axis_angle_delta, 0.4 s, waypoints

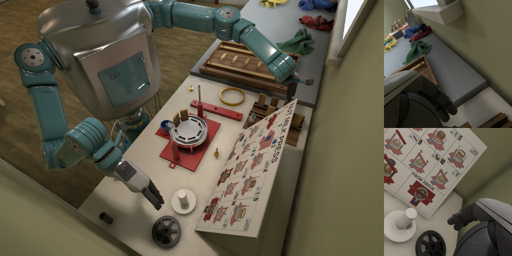R 587 -218 934, 0 0 -100, 98 17 0, 96, tips 15 -12 123, 21 105 125, 4 106 125. L 655 448 896, 23 8 -97, 33 -94 0, 19, tips 15 -30 125, 21 -64 126, 4 -64 125. Base. Camera 862 -243 1482, -49 39 -78, 68 73 -6

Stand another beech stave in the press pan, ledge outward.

right gripper: 9.6; thumb: 0.0 0.0 0.0; index: 0.0 0.1 -0.1; middle: 0.0 0.0 0.0
left position: 0.2 -0.1 -3.5; rotation: 0.01 0.00 -1.00 0.5; gripper: 2.0; thumb: 0.0 0.1 0.0; index: 0.0 0.0 0.0; middle: 0.0 0.0 0.0
base: 0.0 0.0 0.0
